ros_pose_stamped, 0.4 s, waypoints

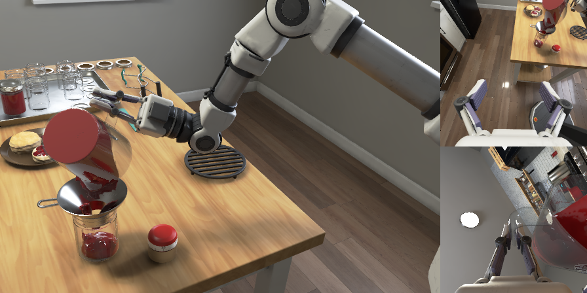R 748 -240 1249, 85 38 35, -2 70 -71, 9. L 545 268 1256, 58 -51 -64, -66 -75 0, 96. Camera 365 409 1596, 18 -84 -51, -96 -26 8
right_pose: {position: {x: 0.7480, y: -0.2402, z: 1.2490}, orientation: {x: -0.342, y: 0.453, z: -0.182, w: 0.803}}
right_gripper: {position: 0.0087}
left_pose: {position: {x: 0.5450, y: 0.2682, z: 1.2556}, orientation: {x: 0.847, y: -0.319, z: 0.398, w: 0.152}}
left_gripper: {position: 0.0960}

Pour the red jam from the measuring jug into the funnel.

right_pose: {position: {x: 0.7479, y: -0.2401, z: 1.2504}, orientation: {x: -0.337, y: 0.454, z: -0.180, w: 0.805}}
right_gripper: {position: 0.0000}
left_pose: {position: {x: 0.5446, y: 0.2685, z: 1.2557}, orientation: {x: 0.846, y: -0.319, z: 0.398, w: 0.151}}
